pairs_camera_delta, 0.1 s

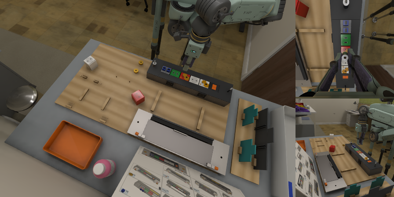R 170 -144 601, -3 43 90, 39 -83 41, 16. Base. Camera 624, 4 -42 -90

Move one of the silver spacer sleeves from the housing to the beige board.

position x=-52 y=-19 z=+9 rotation rx=+0.2 ry=-0.4 rz=+0.2 grip=-4 | base forward=+0 left=+0 turn_left=+0.0
